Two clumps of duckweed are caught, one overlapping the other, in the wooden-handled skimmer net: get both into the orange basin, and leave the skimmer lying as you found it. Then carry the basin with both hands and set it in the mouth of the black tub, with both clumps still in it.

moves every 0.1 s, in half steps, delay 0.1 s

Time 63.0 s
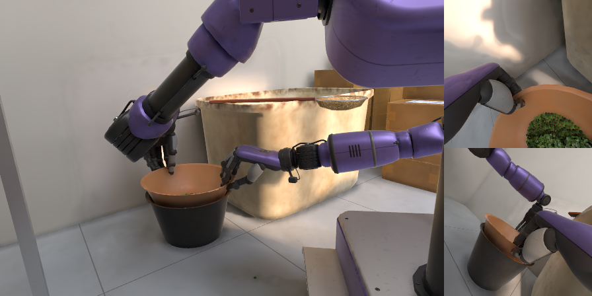C515 R501610522438575524431434528000t526567717i536589720m506592719r478597713l451594691e678549453 L433610576509597478558477422000t527428717i537404719m507407718r478410712l451405691e439538442

R503508495 L498506499
R502506497
hold
hold
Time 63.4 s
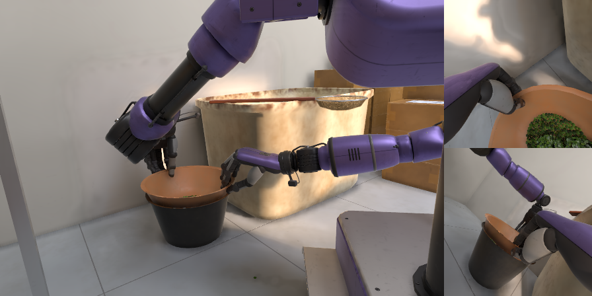C515 R501611522438574525431433528000t526568717i536590720m506593719r478597713l451594691e678550452 L433611576509597478558477422000t527428717i537404719m507408718r478410712l451405691e440538442

Lt503476491i498515494
R501496498500500500500 L500496500500500500500
hold
hold
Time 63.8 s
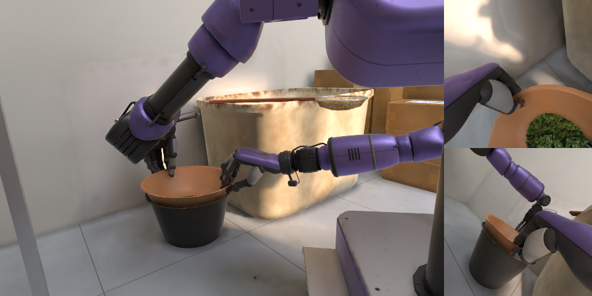C515 R501611522438575525431434528000t526567717i536590720m506593719r478597713l451593691e678549453 L433611576509597478558476422000t527428717i536404719m507407718r478410712l451405691e440538443

hold
L499498497
R501496498500500500500 L501496498500500500500
Rt504528490r501497499
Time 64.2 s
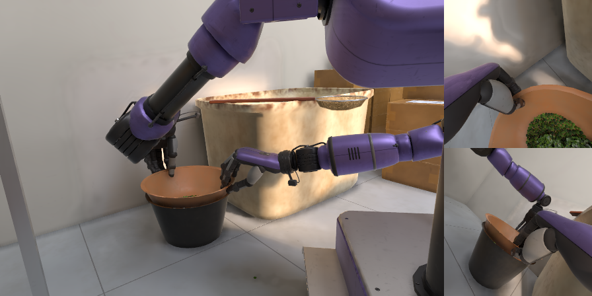C515 R501611522438575524431434528000t526567717i536590720m506593719r478597713l451593691e678549453 L433611576509597478558476422000t527428717i536404719m507407718r478410712l451405691e440538443

L500496500
hold
R500498500t504524491i499483493m501492496r500498499l500500501 Lt503480493i500513495m501506497
Rt501510497i500493497m501497498r500499500l500500501 Lt501491497i500506498m500503499r500501500
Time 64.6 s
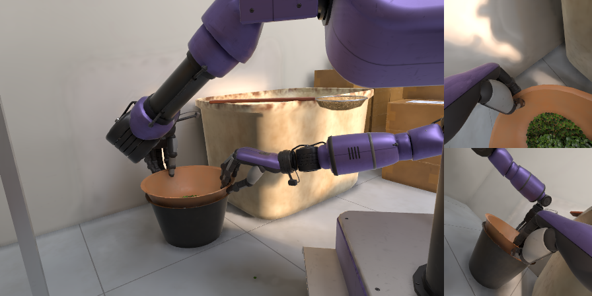C515 R501611522439575524430434528000t526567717i536590720m506592719r478597713l451593691e678549453 L433611576510597477558476422000t527428717i536404719m507407718r478410712l451405691e440538443

Rt500499500i500501500m500501500r500501500l500501500 Lt500501500i500499500m500499500r500499500
Rt500498500i500502500m500502500r500502500l499503500 Lt500502500i499498500m500498500r500498500l500498500
Rt500497500i499503500m499503500r500503500l500503500 Lt500503500i499497500m500497500r500497500l500496500
Rt500495500i500504500m500504500r500504500l500503500 Lt500504500i500496500m500496500r500496500l500495500
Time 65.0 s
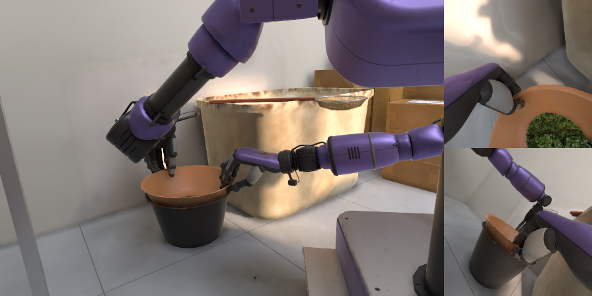C515 R501610522438575524430434528001t526566717i536592720m507595719r478598713l451595692e678549453 L433611576510597477558476422001t527431717i536401719m507405719r478409713l451404691e440538443

R501498498t500488501i500513501m500511500r500510500l499514500 Lt500512500i500489500m500489500r500484500l498486500
Rt500481501i501517500m500514500r500512500l498516500 Lt500514500i501489500m500487500r500483500l499485500
Rt500489500m500511500r500509500l499514499 Li501493500r500487500l500488500
Rt500498500l501507499 Lm500495501r500494500l502494500
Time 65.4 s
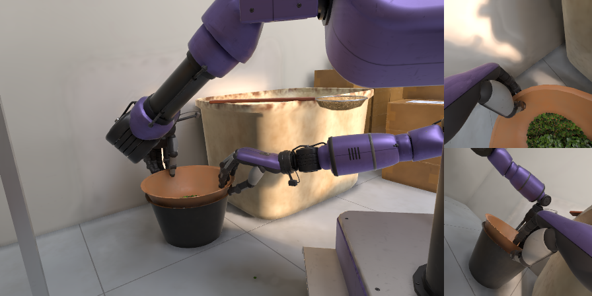C515 R501611522438575524431434528029t526552718i536606720m506607719r478609713l450610692e678549453 L433611576509597478558476422025t526443717i536391719m507393719r478392713l450389691e440538443

hold
Rt500503500 Lt500501501
Ri500499499
R501500498500502500500 L498500499502500501500
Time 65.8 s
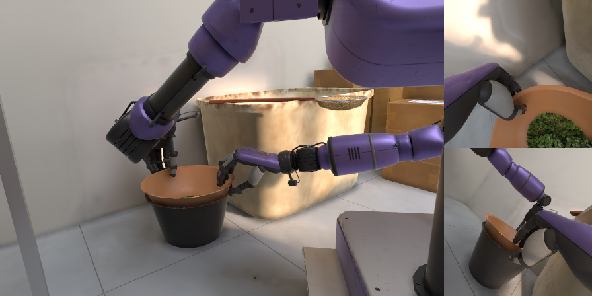C515 R501611522438575524431434528031t526553717i536610720m506610719r478611713l452614691e678549453 L433611576509597478558476422030t526447718i537390719m507390719r478389713l452385691e440538443

R503506499499504502500 L498502499503498502500
R506506499 L497502501
R507500497 L496498502
R507492497 L495494504
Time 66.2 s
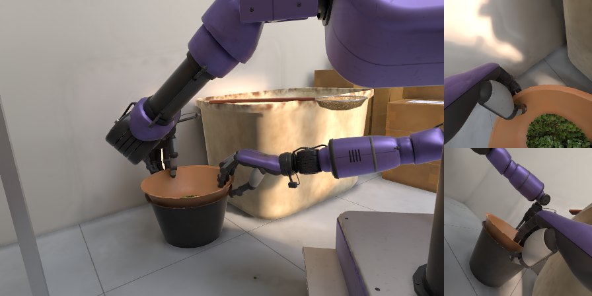C515 R502612522438574525432433530031t526553717i536609719m506610719r478611713l452614691e679552450 L432612577509597479559478422030t526446718i537390719m507390719r478389713l452385691e440538442

L498492503
L499498502
hold
hold
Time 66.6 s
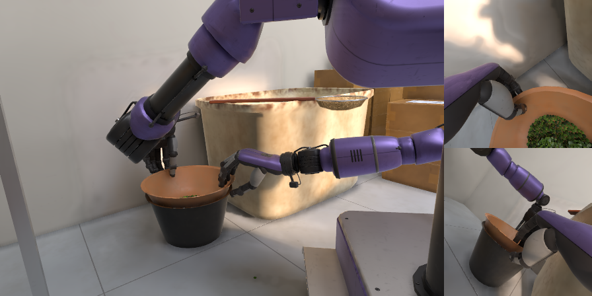C515 R503612522438574525432433530031t526553717i536609719m506610719r478611713l452614691e679552451 L432611577509597479559478422030t526446718i537390719m507390719r478389713l452385691e440538443

R501496498
hold
hold
hold
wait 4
